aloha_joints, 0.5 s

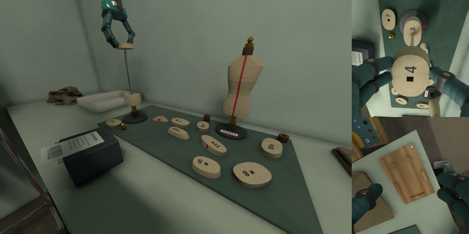R joints 109 105 -83 114 -69 95 38, 364 -399 1091, 0 0 -100, -100 8 0, 72, tips 0 -46 146, 12 44 146, -12 44 146. L joints 90 108 -69 63 -68 108 -4, 338 637 1136, 2 -17 -98, 96 27 -3, 45, tips 0 32 145, 12 -29 146, -12 -31 146. Torso joints 471. Base. Head 52 24. Camera 165 72 1056, 57 72 -40, 78 -62 0
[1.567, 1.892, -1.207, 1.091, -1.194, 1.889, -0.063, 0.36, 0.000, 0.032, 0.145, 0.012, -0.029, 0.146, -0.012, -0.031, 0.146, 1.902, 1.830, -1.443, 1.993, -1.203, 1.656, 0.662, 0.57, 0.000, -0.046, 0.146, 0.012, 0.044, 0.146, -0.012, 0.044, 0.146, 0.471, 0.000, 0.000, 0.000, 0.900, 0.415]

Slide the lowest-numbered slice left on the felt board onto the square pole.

[1.500, 1.906, -1.251, 1.123, -1.128, 1.804, -0.084, 0.24, 0.000, 0.017, 0.141, 0.012, -0.017, 0.144, -0.012, -0.019, 0.144, 1.902, 1.830, -1.443, 1.993, -1.203, 1.656, 0.663, 0.58, 0.000, -0.046, 0.146, 0.012, 0.044, 0.146, -0.012, 0.044, 0.146, 0.471, 0.000, 0.000, 0.000, 0.900, 0.415]
